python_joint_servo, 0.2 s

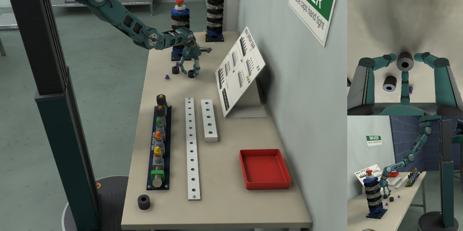R joints -36 38 44 12 -43 162, 521 343 31, 0 0 -100, -66 -75 1, 47, tips 0 -32 152, 28 16 153, -28 16 152. Torso joints 748. Base. Camera 138 -1230 895, 14 80 -58, 98 -20 -3
arm.servo_j([-0.634, 0.660, 0.765, 0.201, -0.754, 2.825])
arm.gripper.move(0.047)
arm.move_thumb(0.000, -0.032, 0.152)
arm.move_index(0.028, 0.016, 0.153)
arm.move_middle(-0.028, 0.016, 0.152)
torso.move(0.748)
base.move(0.000, 0.000, 0.000)

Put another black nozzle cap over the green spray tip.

arm.servo_j([-0.635, 0.665, 0.735, 0.206, -0.726, 2.818])
arm.move_middle(-0.027, 0.016, 0.152)
